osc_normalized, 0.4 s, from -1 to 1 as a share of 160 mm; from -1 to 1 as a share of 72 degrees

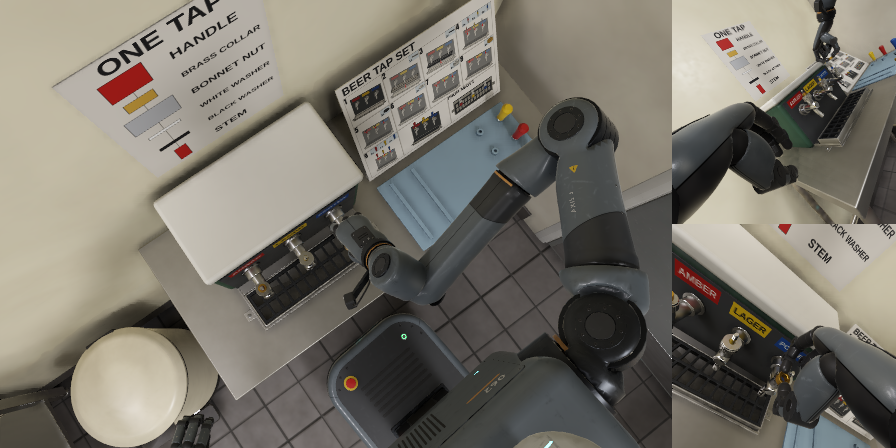R 426 -89 1023, 0 0 -100, 99 -12 0, 4, tips 17 32 107, 25 59 109, 6 45 64, -13 42 57. L 330 371 976, 37 -39 -84, -61 59 -53, 22, tips 17 -27 123, 25 -66 124, 6 -66 125, -14 -66 121. Base. Camera 316 44 2107, 15 -13 -98, -65 -76 0

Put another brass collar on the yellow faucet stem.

[0.189, 0.376, 0.008, 0.002, -0.001, 0.024, 1.00, 0.000, 0.000, 0.000, 0.000, 0.000, 0.000, 0.000, 0.000, 0.000, 0.000, 0.000, 0.000, 0.000, 0.000, 0.000, 0.000, 0.000, 0.000, 0.54, 0.000, 0.000, 0.000, 0.000, 0.000, 0.000, 0.000, 0.000, 0.000, 0.000, 0.000, 0.000, 0.000, 0.000, 0.000]
